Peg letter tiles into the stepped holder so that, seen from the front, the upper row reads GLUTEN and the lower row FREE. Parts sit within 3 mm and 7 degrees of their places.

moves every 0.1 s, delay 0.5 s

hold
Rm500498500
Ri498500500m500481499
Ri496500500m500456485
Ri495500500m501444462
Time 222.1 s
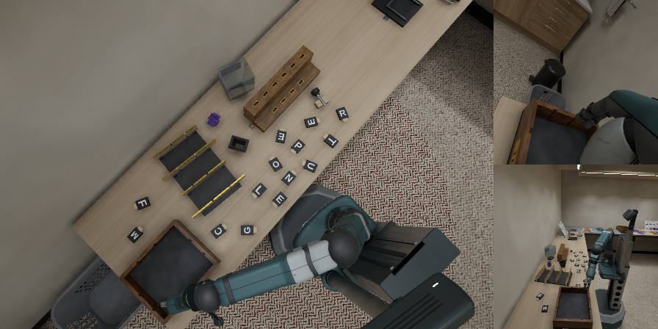C579 R451749191500600500407500465096t515488623i521606624m504606625e559690235

Rm502457456
Ri498500500m502481468
hold
Rm501499493
Rm500500495
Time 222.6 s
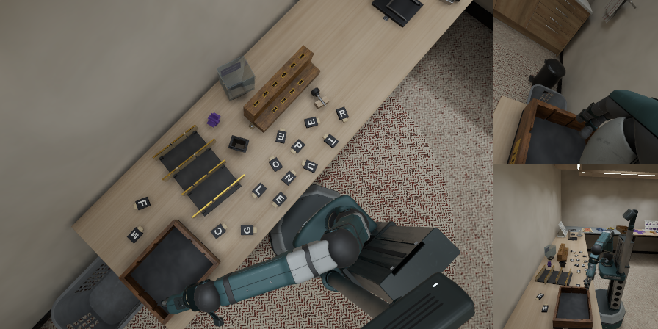C579 R451749191500600500407500465081t515488623i518606624m504563611e559690235

R500498500
R500494500e500494500
R500489500e500488500
R501484500e500483500
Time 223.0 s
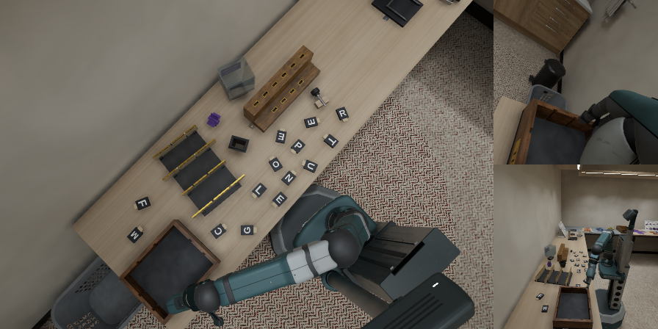C579 R451749191500600500407500465072t515488623i516605624m506544578e559690235

R501480500e500481500
R500475500e500479500
R500474501e500479500
R500477501e500479500
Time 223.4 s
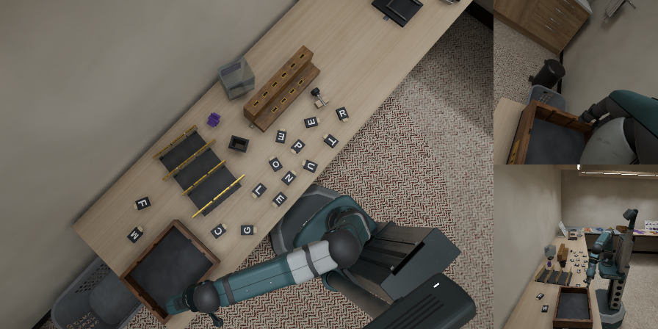C579 R451746191500600500407500465072t515488623i516605624m506544575e559688235

R500480500e500479500
R500480500e500479500
R500479500e500479500
R500478500e500479500
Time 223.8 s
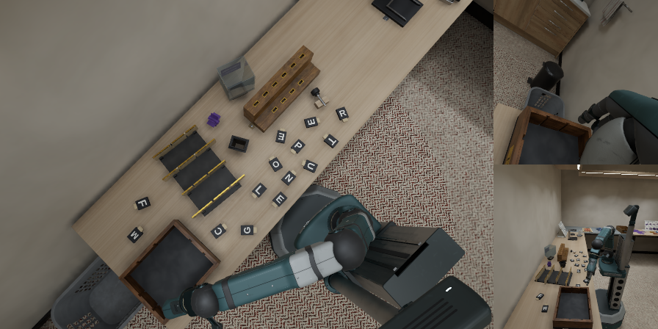C579 R451736191500600500407500465072t515488623i516605624m506544575e559679236

R500479500e500479500
R500479500e500479500
R500479500e500479500
R500479500e500479500
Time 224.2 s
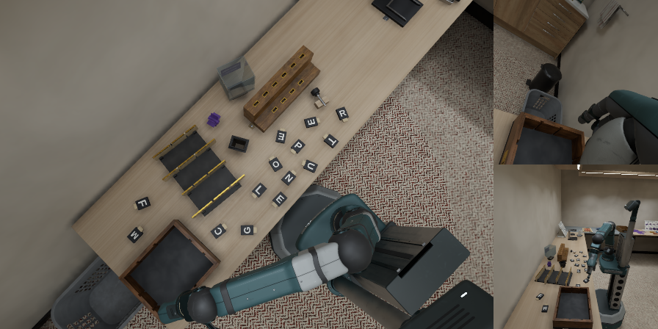C579 R451727191500600500407500465072t515488623i516605624m506544575e559670236

R501480500e500479500
R501479500e500479500
R500479500e500479500
R500479500e500479500
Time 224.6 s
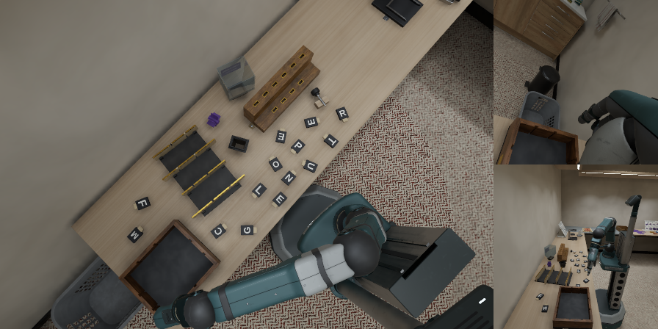C579 R451718191500600500407500465072t515488623i516605624m506544575e559661235

R500479501e500479500
R500480501e500479500
R500484500e500479500
R500490500e500484500
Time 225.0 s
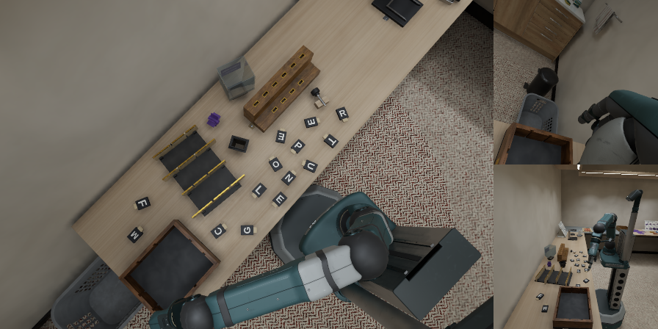C579 R451709191500600500407500464072t515488623i516605624m506544575e559651235

R500495500e500492500
hold
hold
R499501506500500501500t500502501i499498501
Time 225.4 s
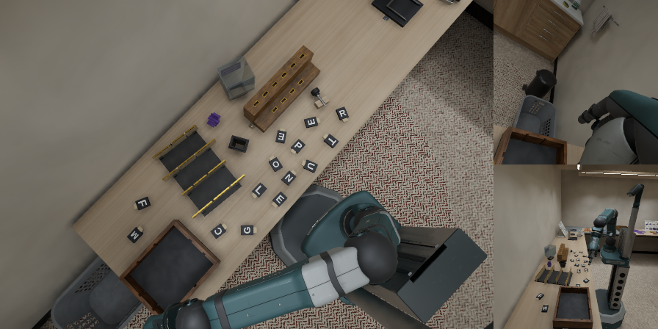C579 R451700191500600500406500465072t515488623i516605624m506544575e559642236

R497504513501500503500t500512501i499489501
R495509523502499505500i500488501
R492513533504499507500t500512501i500487501
R491517544506499508500t500508500i500489500
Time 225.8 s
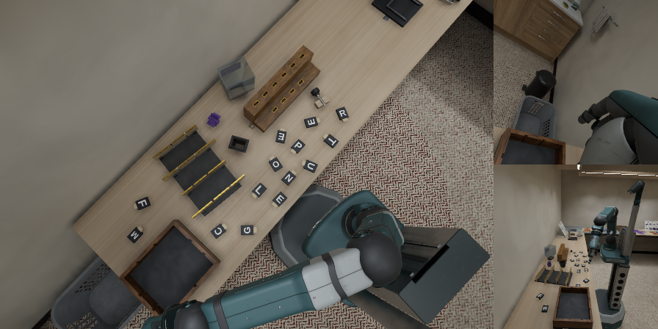C579 R451699191500600500407500465072t515488623i516605624m506544575e559640235

R491520551507499509500t500506499i500495500
R492521554508499509500t500507499i500497499
R494521554509499508500t500501500i500498500
R496521555510500507500t500509500i501487500m500500498
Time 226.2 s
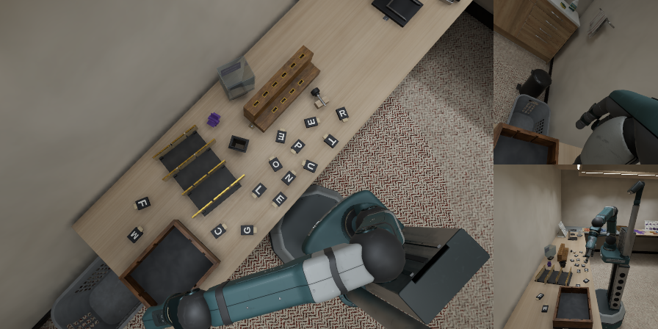C579 R448703200493600503407495464053t515500626i515593625m506544575e561639238

R498521555510500506500t500502500i500496500m500500499
R500521555510500505500t500510499i500491499m500500498
R502521555511500504500t500499500i500506500m500500501
R504522554511500503500
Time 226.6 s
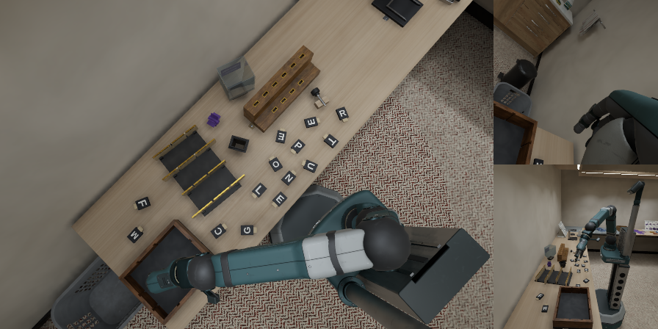C579 R444712222480597514409487461043t515507625i515586625m506544575e562638244

R506522554511500503500
R508522554511501502500i500502500
R510521554511501501500
R511521553512501500500
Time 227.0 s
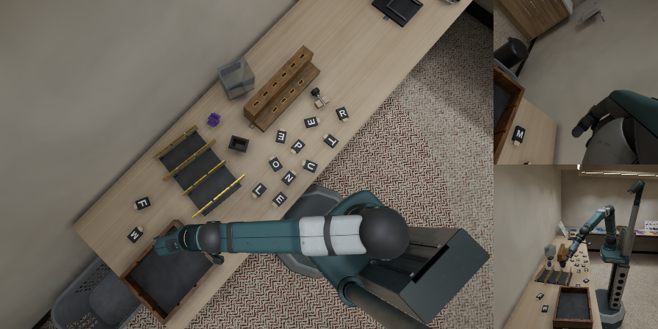C579 R443721246472592529410486459032t515514624i515578625m506544573e562638248

R513521551511500499500
R514519545510501498500
R512515538508501498500
R509511527506501499500
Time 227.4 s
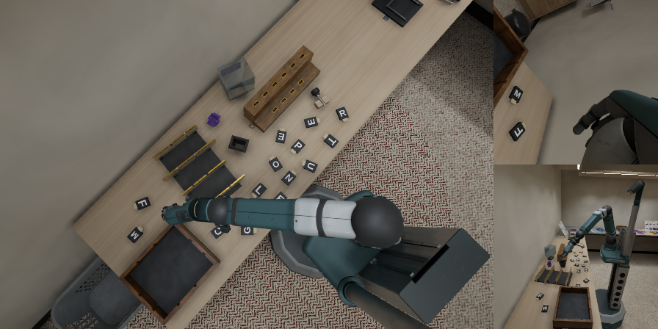C579 R446731269470585543410490457039t515510625i516584625m506544574e560639253

R506507518504500499500
R503503509
hold
hold
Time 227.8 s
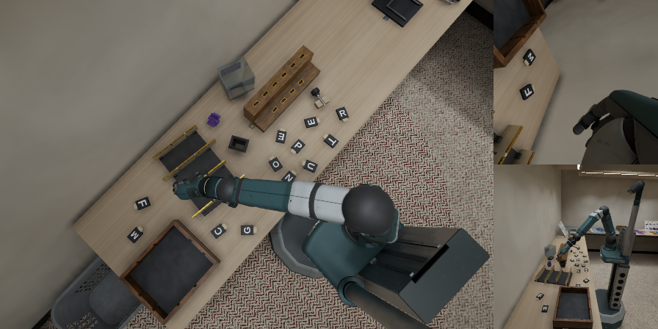C579 R451739288472578556410498457039t515510625i516584625m506544574e557640258

hold
B496500499
B485500498
B469500496
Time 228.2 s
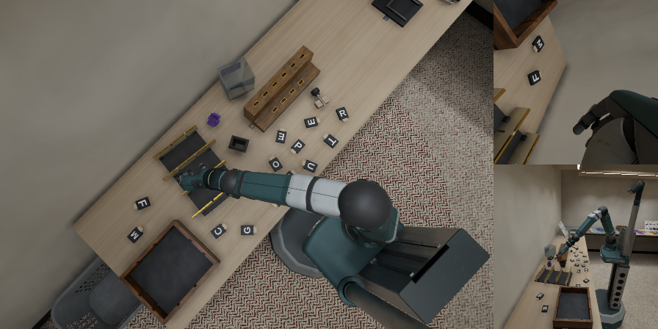C579 R453741293472576559410500457039t515510625i516584625m506544574e557641260

B456500494
B448500493
R501499500 B446500492
B449500493
B458500494
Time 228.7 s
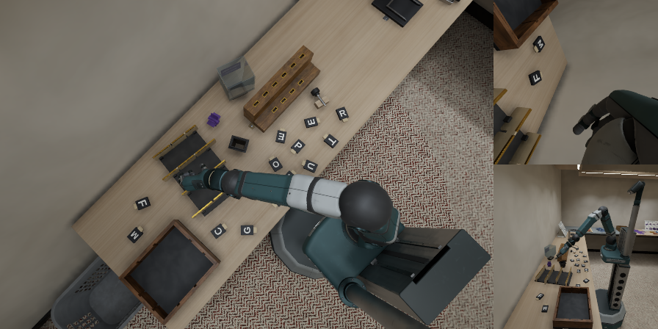C579 R455741291473576558409500458039t515510625i516584625m506544574e561641255

R499501501500500500500 B471500496
B487500497
hold
R499501502
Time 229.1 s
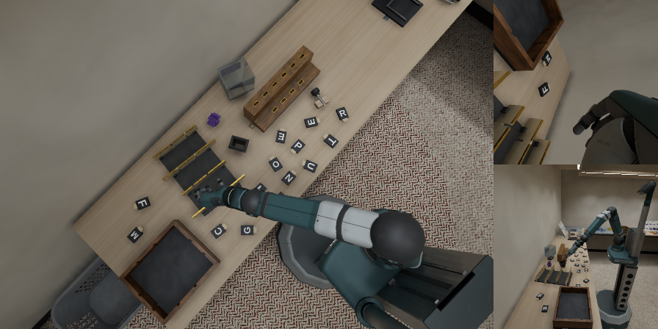C579 R472740277474576559409500459039t515510625i516584625m506544574e577641239

hold
hold
hold
hold
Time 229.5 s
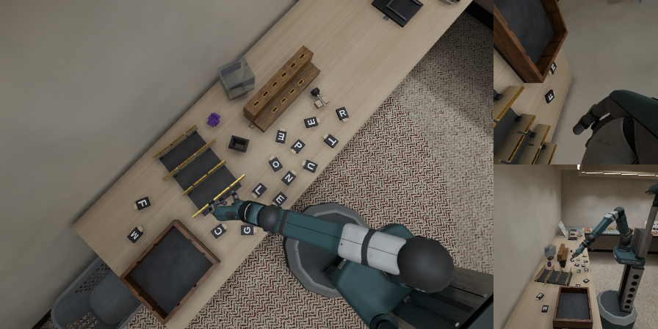C579 R479740270474576560408500460039t515510625i516584625m506544574e582641234

hold
hold
R503503505500501500500
R506507511500503500500
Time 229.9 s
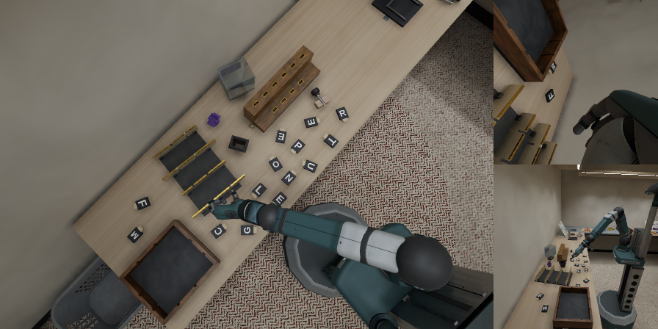C579 R479740271474576560408500460039t515510625i516584625m506544574e582641234

R510513521500505500500
R514519530500507500500
R520524538500508500500
R524527543500510500500
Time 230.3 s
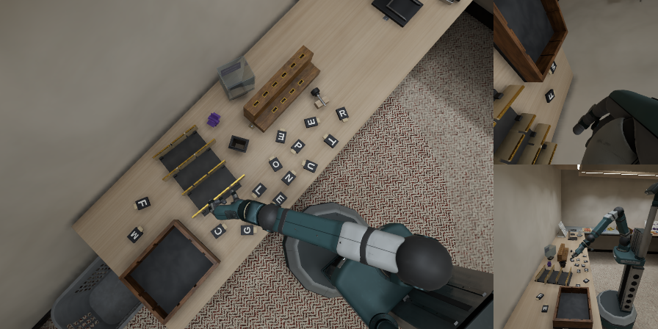C579 R479741271474576560408500461039t515510625i516584625m506544574e582641234

R527528545499510500500
R529528544500510500500
R531528543500510500500
R532528542500510500500
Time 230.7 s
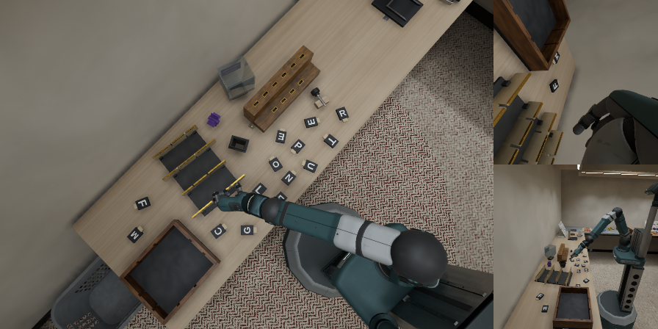C579 R484747281479576561405500468039t515510625i516584625m506544574e579643239

R534528540500510500500
R535528539500511500500
R536528537499511500500
R538529536500510499500
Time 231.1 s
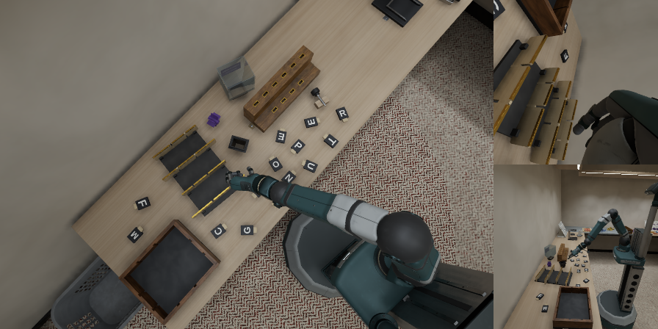C579 R496760300489577563401500483039t515510625i516584625m506544574e576648249

R539529534500510499500
R539527532500510500500
R536524527500509500500
R531521522500508500500
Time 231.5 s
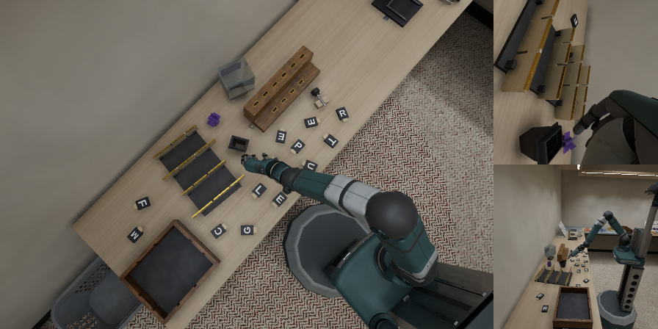C579 R510772317499577563400499499039t515510625i516584625m506544574e575654260

R523515516500506500500
R515509510
R508504505500502500500
hold
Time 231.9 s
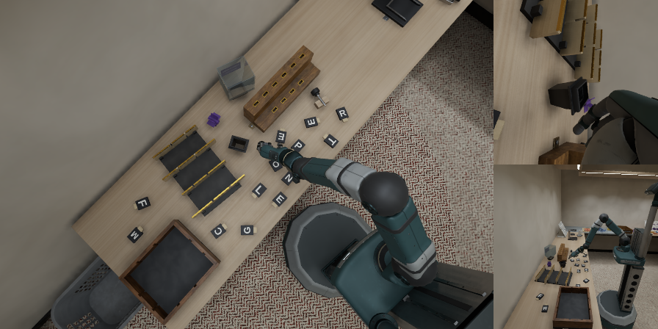C579 R527785331509578562401500514039t515510625i516584625m506544574e576662271

hold
hold
R500505501t500501500i500498500
R500510503501499500500t500505500i500493500m500500498
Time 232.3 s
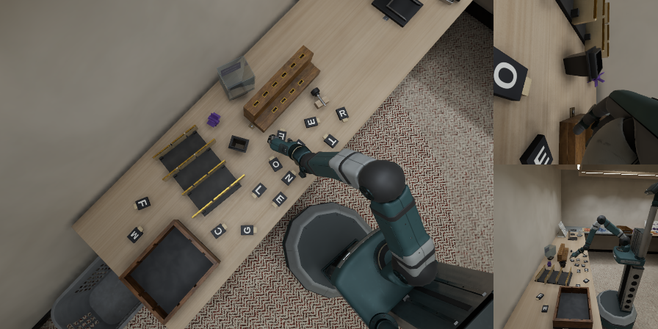C579 R535790336513578561402500521039t515510625i516584625m506544574e578665276

R501516505502499499500t500501500i500498500m500499500
R501519506t500506499i500494499m500500499
R501518504501500500500t500499500i500503500m500500501
R500514502t500503500i500495500
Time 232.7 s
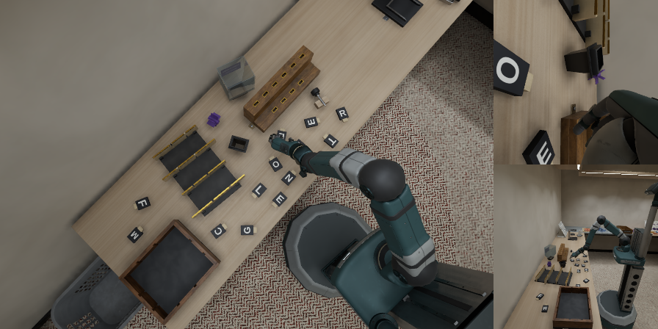C579 R536791337513578561402500521039t515510625i516584625m506544574e577666276

R500509500t500509500
R500505500t500503500i500496500
R500503500t500508499i500493499m500500499
R500501500t500504500i500496500m500500501
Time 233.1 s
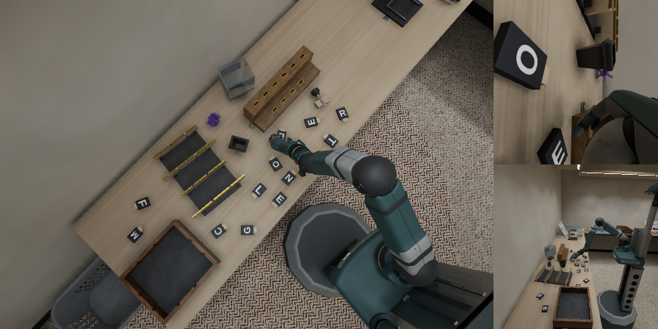C579 R536799339514577563402500521031t515515624i516578625m506544573e575672280

Ri499496500
Rt501506499i500495499m500500499
R500499500t502515496i502484496m500500497
R500495499t502522494i503478494
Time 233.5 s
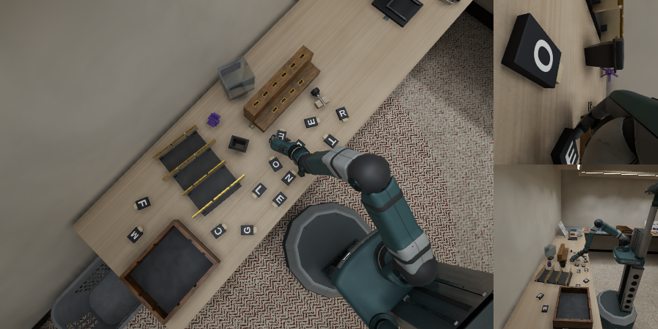C579 R536801339513576563402500521025t515519625i516574625m506544574e575675281

R501489500t501517496i502483496m500500497
R503481502501502503500t500510498i501489498m500500497
R505474506501505507500t500508499i501492499m500500497
R509470510501509511500m500500497
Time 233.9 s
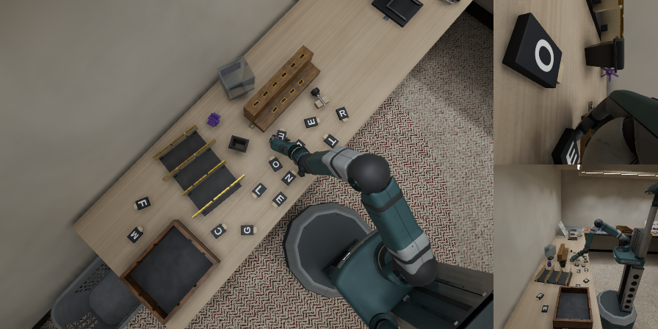C579 R536801339513576563402500521021t515522624i515572625m506544573e575675281

R514469514501512515500t500507499m500500497
R517469517501514519500m500500497
R519471519501515521500i500493499m500500497
R520471520501515521500t500509498i500491498m500500497
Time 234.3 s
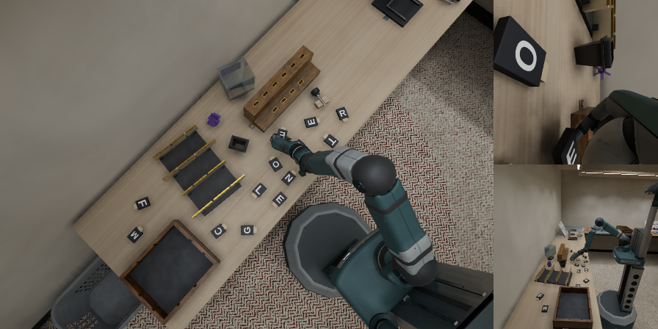C579 R537794340512576563403495524021t515522624i515572625m506544569e577669279

R521471519501514521500t501510498i501490498m500501498
R522472519500513520500t500508499i501492499m500501498
R522472519499513520500t500510498i501491498
R523472519499512520500t500506499i501494499
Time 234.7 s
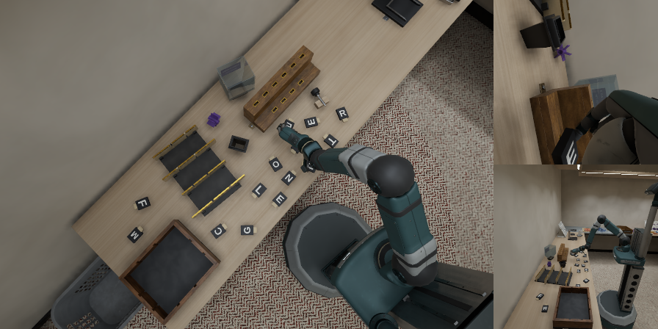C579 R543780347504578562415470543021t515521624i516572625m506544566e584663278

R523472518498512520500
R524472517497511520500m500500501
R524471517497511519500
R524472517496511518500
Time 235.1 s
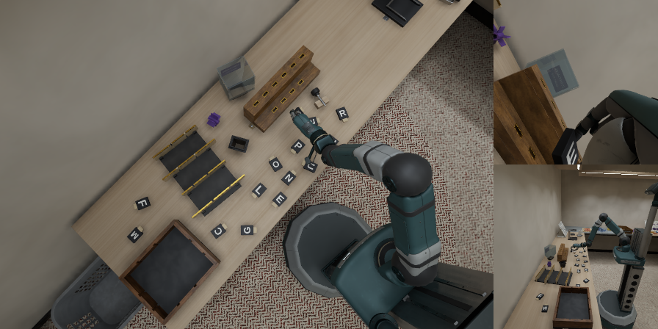C579 R551768355492578562439447559022t515522624i515572625m506545563e591659278

R524472516496510518500
R523474514496509516500
R520479512496508514500
R514485509496506510500
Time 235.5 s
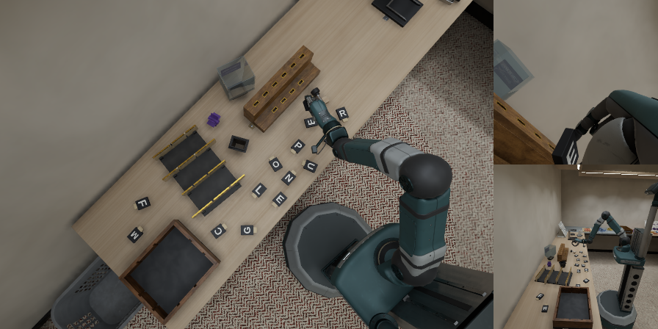C579 R561755363479577561468436570022t514521624i516572625m506545563e599654276

R509490506498504506500
R505495503
hold
R501500500
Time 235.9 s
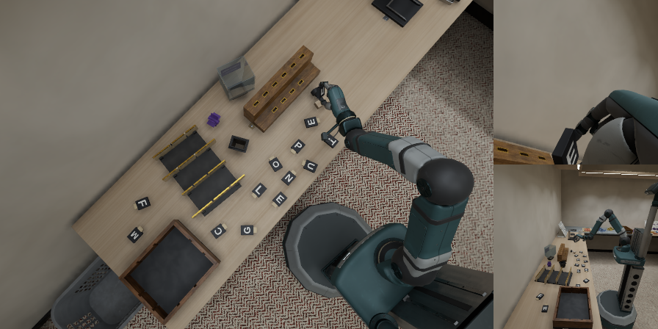C579 R569744369469574559494436577022t514521624i516572625m506545564e605649272

hold
hold
B500500505
B500500515
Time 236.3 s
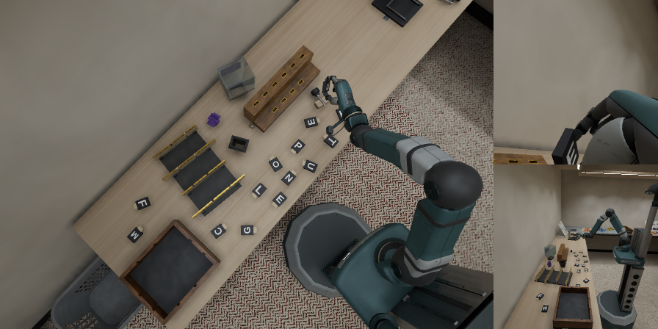C579 R572741370467574559500438578022t514521624i516572625m506545564e606648271

B500500527
R499500499 B500500537
B500500546
R499500500 B500500554
R499500500500500500500 B500500562
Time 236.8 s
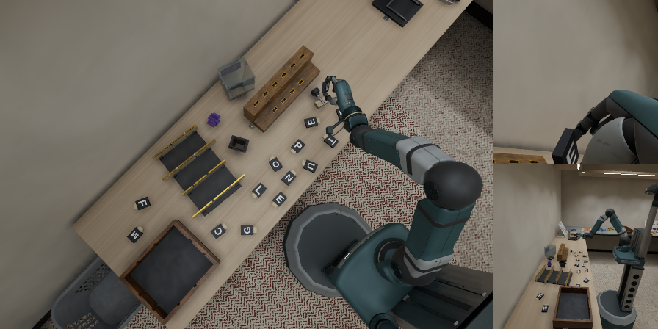C579 R569742369466574558499438578022t514521624i516572625m506545564e605648271

B500500568
B500500573
B500500576
R500499499 B500500579
